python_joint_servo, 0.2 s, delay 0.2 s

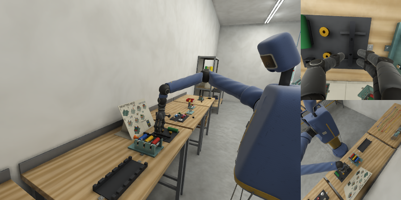R joints 108 30 -115 101 -72 12 62, 780 -145 923, 0 0 -100, -13 99 0, 36, tips 0 -30 177, 15 28 178, -15 28 178. Torso joints 656. Base. Camera 125 909 1455, 58 -79 -21, -80 -60 5
arm.servo_j([1.892, 0.528, -2.009, 1.764, -1.253, 0.213, 1.082])
arm.gripper.move(0.036)
arm.move_thumb(0.000, -0.030, 0.177)
arm.move_index(0.015, 0.028, 0.178)
arm.move_middle(-0.015, 0.028, 0.178)
torso.move(0.656)
base.move(0.000, 0.000, 0.000)

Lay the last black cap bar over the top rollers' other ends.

arm.servo_j([1.860, 0.524, -2.029, 1.758, -1.222, 0.182, 1.083])
arm.gripper.move(0.027)
arm.move_thumb(0.000, -0.024, 0.175)
arm.move_index(0.015, 0.023, 0.177)
arm.move_middle(-0.015, 0.024, 0.177)
torso.move(0.657)
